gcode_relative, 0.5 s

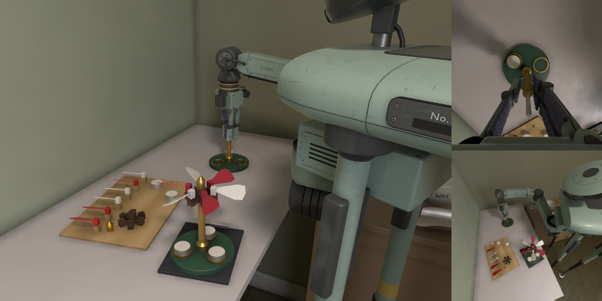R 697 -159 973, -2 0 -100, -100 2 2, 23. Base. Camera -108 551 1362, 70 -60 -39, -65 -76 1

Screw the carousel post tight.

G91 G1 X-1.7 Y0.9 Z-0.1 A-0.2 B-0.1 C57.8 S22.8
